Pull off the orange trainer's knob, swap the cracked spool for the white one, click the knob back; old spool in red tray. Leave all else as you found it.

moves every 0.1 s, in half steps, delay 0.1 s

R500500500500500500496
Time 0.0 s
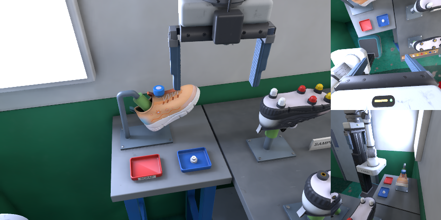C539 R517555335499600500600501502110e435501291

R496504511500506500500
R489508528500516500489
R482514547500526500500
R477520560500534500493
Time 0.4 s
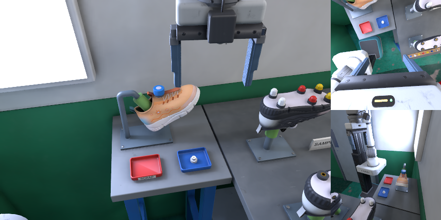C539 R515556338499600500600501494099e435501292

R472524566500538500500
R471524570502540501493
R473522571502540501500
R473522569502540501493
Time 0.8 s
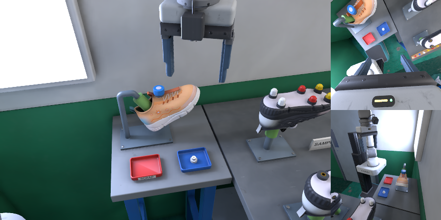C539 R510560352499600500595500468085e436501294

R473522571500540500500
R471522570500542500493
R471522570502542501500
R473524569502540501493
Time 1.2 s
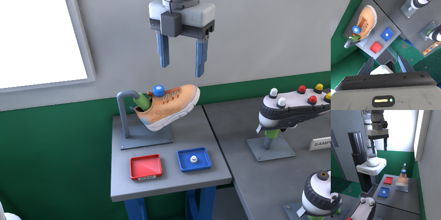C539 R504565366500600499581500442071e439502299

R473524569503540499500
R473524569500540500493
R472522568500540500500
R473522571502540501493
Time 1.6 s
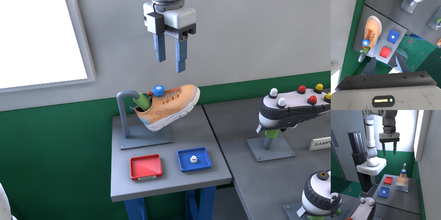C539 R498570380500600499562500421057e442503306

R471524570502540501500
R472522568502540501496
R476520562500536500500
R481516550500530500500
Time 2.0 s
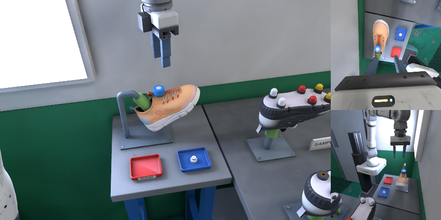C539 R493575395500600500537500407046e444506314

R488510532502520501500
R494504515
hold
R500500500500500500500
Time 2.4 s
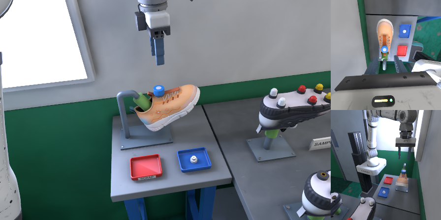C539 R490577400500600500526500403046e446507319

hold
hold
R499520502
R497542503
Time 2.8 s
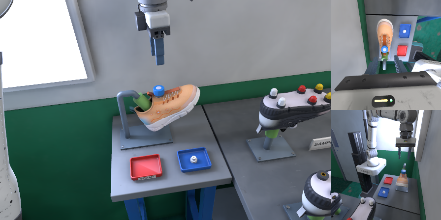C539 R490577400500600500526500403046e446507319

R496566505
R496576505
R496576505
R496566505
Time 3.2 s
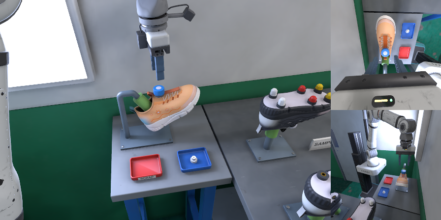C539 R490591401500600500526500403046e446508322

R497556503
R498548499
R500532500
R500516500
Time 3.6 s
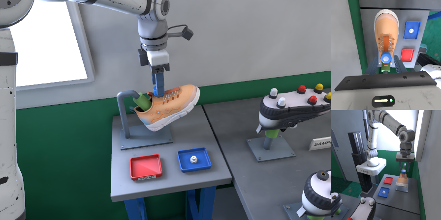C539 R489602402500600500526500403046e448510325

hold
hold
hold
R500500500500500500474
hold
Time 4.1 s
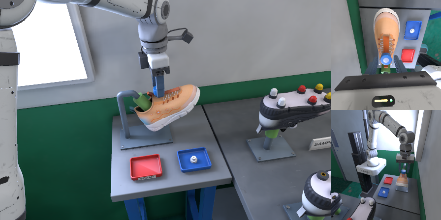C539 R489603402500600500526500403046e448510325

hold
hold
hold
hold
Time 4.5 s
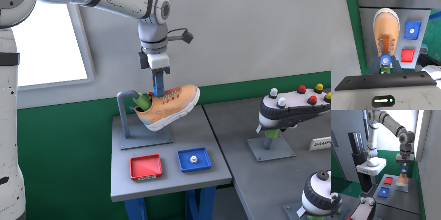C539 R489603402500600500526500403031e448510325

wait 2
R500492500
R500482500
R500470500
R500460500
R500468500
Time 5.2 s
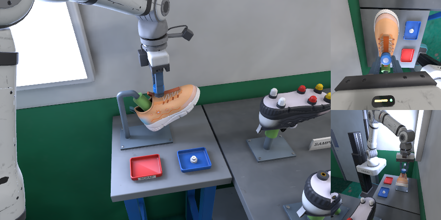C539 R489600402500600500526500403031e448510324

R500472500
R499482497
hold
hold
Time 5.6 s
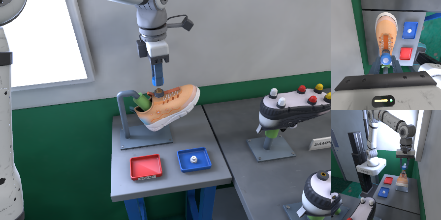C539 R489594402500600500526500403031e447509323

R506500474
R511500444
R519498413
R521504396
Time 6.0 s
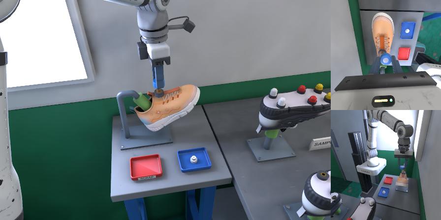C539 R490595397500600500526500403031e446507319

R521524395
R520546403
R516574425
R511594449
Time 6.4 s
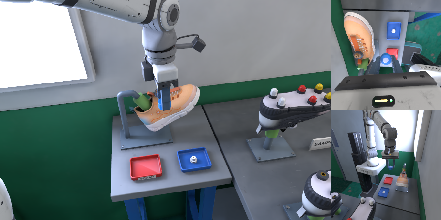C539 R494599376500600501526501403031e443504307

R507608471
R504612484
R501614492
R501612496
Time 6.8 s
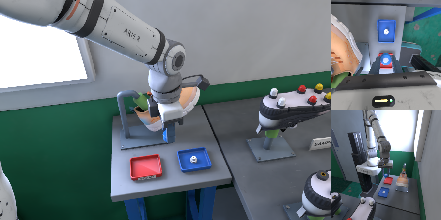C539 R496620368500600500526500403031e448506311

R500598500
R500582500
R499558502
R500538500
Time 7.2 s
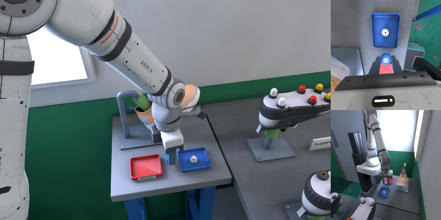C539 R496641368500600500526500403031e457511322

R500518500
R500508500
R500504500
hold
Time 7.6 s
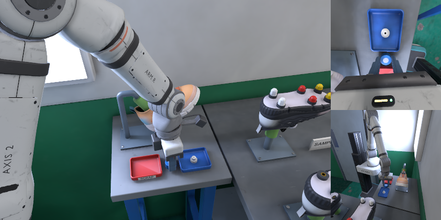C539 R496646368500600500526500403031e459513325

hold
R500502500500500500513
hold
R500500500
R500496500
R500474500
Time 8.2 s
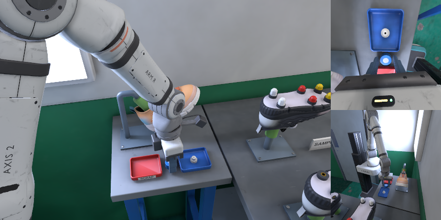C539 R496646368500600500526500403044e459513325

R500448500
R500420500
R500404500
R500396500
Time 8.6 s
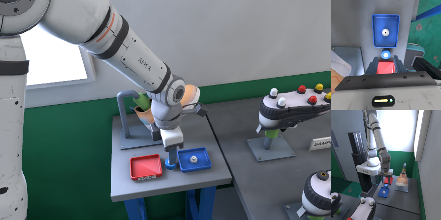C539 R496634368500600500526500403044e455510319

R499394502
R497394507
R496396516500500500497
R494402528
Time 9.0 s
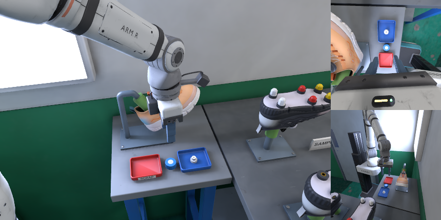C539 R496612369500600500526500403044e446505309

R492410544500500500491
R487430568
R484450586500500500493
R482476598
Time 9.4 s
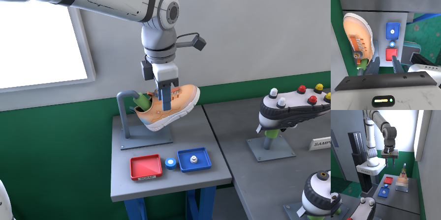C539 R494595380500600500526500403031e442504307

R480492597500500500496
R482500585
R488500566
R494500538
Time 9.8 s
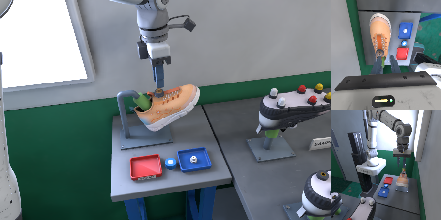C539 R490593398500600500526499403024e446507319

R498500516
hold
hold
hold
R498516499
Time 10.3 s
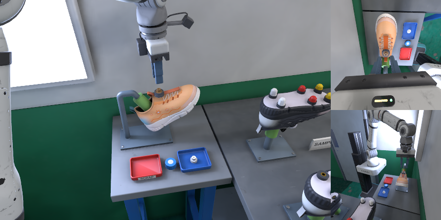C539 R489593402500600500526500403024e447509323

R498532499
R500544500
R502540501
R500528500
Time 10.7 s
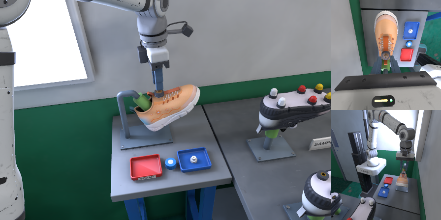C539 R489600402500600500526500403024e447509324

R500514500
hold
hold
R500500500500500500483
hold
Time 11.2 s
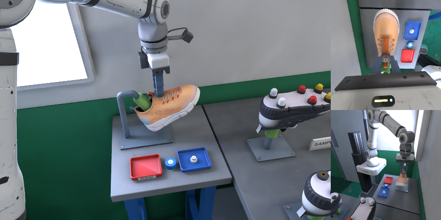C539 R489603402500600500526500403024e448510325

hold
hold
hold
hold
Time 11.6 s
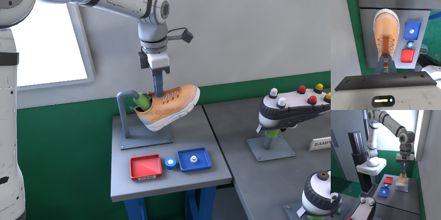C539 R489603402500600500526500403010e448510325

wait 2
R500476496
R497454486
R486454454
R474472422
R468490400
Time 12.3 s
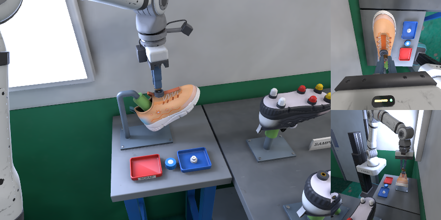C539 R488596398500600500526500403010e446508320

R467502395
R469524402
R474546413
R479572432
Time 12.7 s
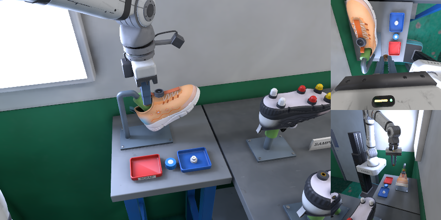C539 R482597378501600501526500403010e437502303

R484590451
R490602470
R496606483
R498608493
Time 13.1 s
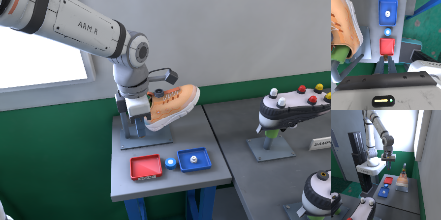C539 R478614366500600500526500403010e437502302

R501606498
R500594500
R500576500
R500554500
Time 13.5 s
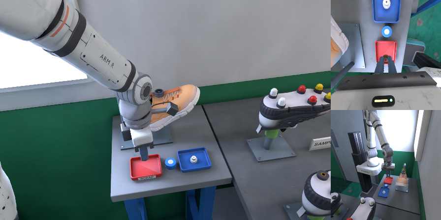C539 R478635365500600500526500403010e445506314

R500536500
R500518500
R500508500
hold
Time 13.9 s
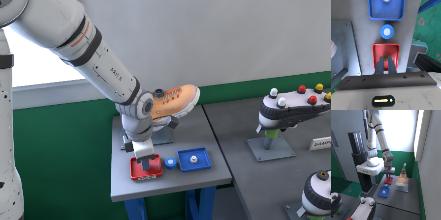C539 R478644365501600500526500403010e449508320

R500502500499500502500
hold
hold
R500500500
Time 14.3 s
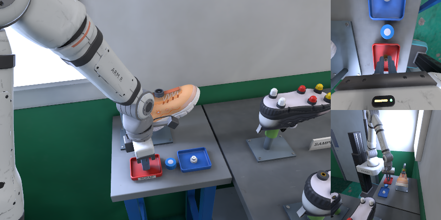C539 R478644365500600500526500403010e449509321

hold
hold
hold
R500500500500500500514
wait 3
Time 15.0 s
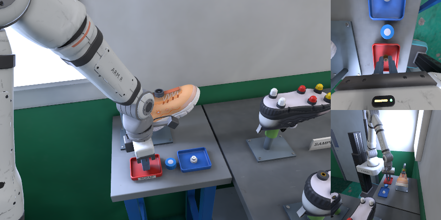C539 R478644366500600500526500403017e449509321

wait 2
R500498500
R500480500
R504460500
R529450503
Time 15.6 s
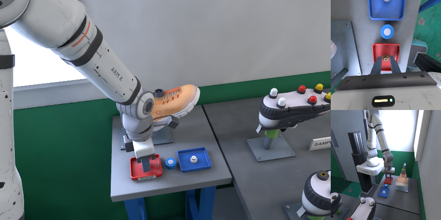C539 R478643366500600500526500403024e449508320

R558454510
R584468515
R595484515
R598496514
